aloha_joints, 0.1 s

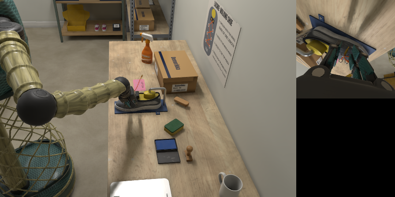R joints 84 104 70 124 -99 -36 -40, 507 -539 98, 47 25 -85, -79 54 -28, 32. Torso joints 778. Base. Camera -181 -1414 1032, 53 57 -63, 75 -66 4
[1.459, 1.812, 1.224, 2.167, -1.735, -0.623, -0.697, 0.29, 0.778, 0.000, 0.000, 0.000]

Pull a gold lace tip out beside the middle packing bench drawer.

[1.446, 1.810, 1.235, 2.168, -1.737, -0.620, -0.693, 0.29, 0.778, 0.000, 0.000, 0.000]
